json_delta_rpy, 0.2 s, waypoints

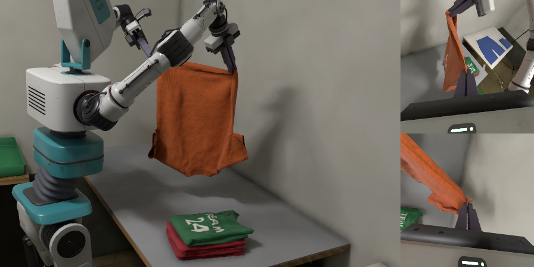R 580 -252 555, 58 12 -81, 82 -7 57, 4. L 354 -75 553, 20 -71 -67, -64 -62 47, 3. Base. Camera -509 -1384 725, 62 74 -27, 78 -63 8

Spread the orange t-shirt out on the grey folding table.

{"right": {"position": {"x": 1.6, "y": -9.8, "z": 1.1}, "rotation": {"roll": -2.5, "pitch": 0.5, "yaw": -1.0}, "grip": 0.04}, "left": {"position": {"x": -10.4, "y": -28.0, "z": 1.7}, "rotation": {"roll": -3.0, "pitch": 5.2, "yaw": 1.4}, "grip": 0.00}}
